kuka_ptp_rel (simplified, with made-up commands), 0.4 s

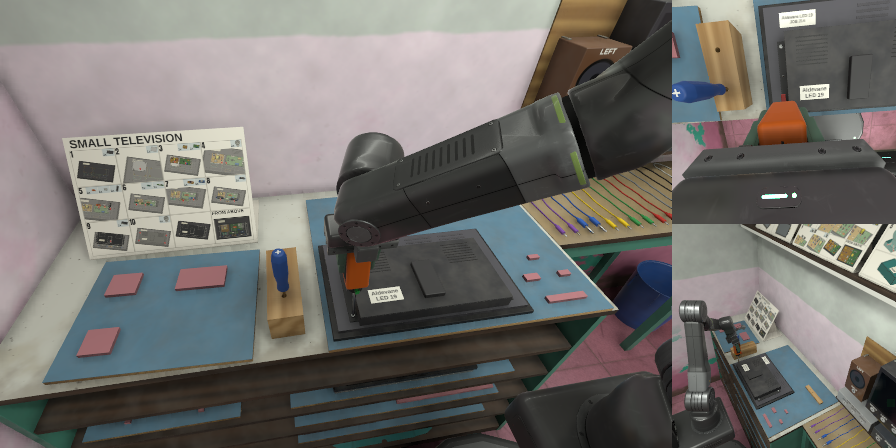R joints -61 30 96 -14 49 69, 378 357 194, 21 0 -98, 0 -100 0, 42. Torso joints 474. Base. Camera -12 459 637, 74 -12 -66, -16 -99 0

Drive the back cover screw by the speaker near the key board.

PTP_REL {A1 0.08, A2 0.10, A3 -0.08, A4 0.01, A5 -0.03, A6 -0.08}
GRIP(31.9)
